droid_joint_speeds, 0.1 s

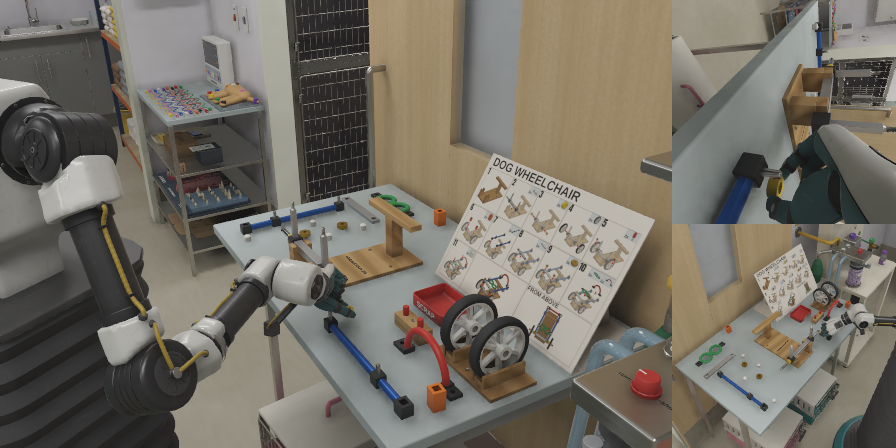R joints -16 27 114 30 -40 -64, 435 -334 34, 59 -38 -71, 55 84 0, 9, tips 15 29 124, 16 63 126, 6 44 64, -10 41 57, -22 41 51. Torso joints 436. Base. Camera -471 -965 734, 74 53 -42, 56 -83 -5

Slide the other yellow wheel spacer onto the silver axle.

[-0.13, 0.37, 0.11, 0.16, 0.07, 0.75, 1.00, 0.000, 0.000, 0.000, 0.000, 0.000, 0.000, 0.000, 0.000, 0.000, 0.000, 0.000, 0.000, 0.000, 0.000, 0.000, 0.000, 0.000, 0.000, 0.00]
